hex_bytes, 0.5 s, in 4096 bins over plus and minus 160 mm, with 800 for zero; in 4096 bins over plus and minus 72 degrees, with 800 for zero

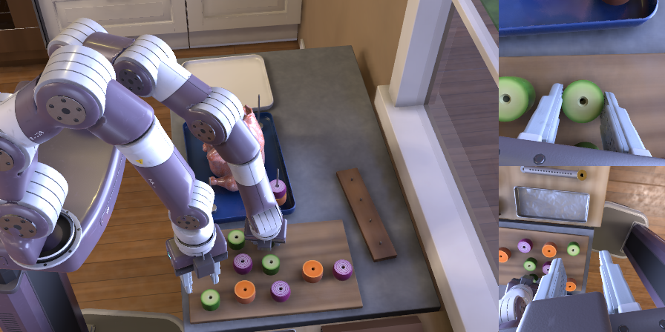R -89 1061 640, 0 100 0, -92 0 -39, 40. L 43 1361 935, 4 93 38, 99 0 -10, 43. Base. Camera 2195, 0 76 65, 100 0 0

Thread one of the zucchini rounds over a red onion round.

8008008008008008009319088136707FA7F47FC953800800800
